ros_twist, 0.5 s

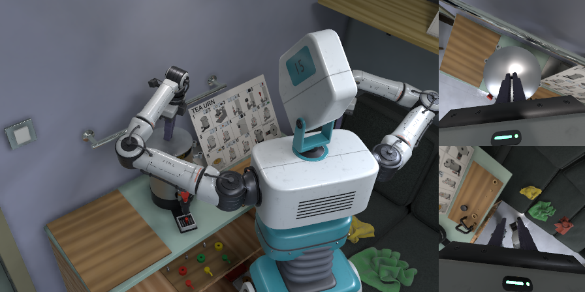R 370 -241 288, 0 0 -100, -61 -79 0, 32. L 481 341 306, 9 15 -98, 84 -54 -1, 7. Base. Camera -824 520 1384, 73 -21 -65, -26 -97 1

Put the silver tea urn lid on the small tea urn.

right_twist: {linear: {x: 0.000, y: 0.000, z: 0.000}, angular: {x: 0.00, y: 0.00, z: 0.00}}
right_gripper: {position: 0.032}
left_twist: {linear: {x: 0.004, y: -0.006, z: -0.016}, angular: {x: 0.01, y: 0.00, z: -0.01}}
left_gripper: {position: 0.000}
cmd_vel: {linear: {x: 0.000, y: 0.000}, angular: {z: 0.000}}
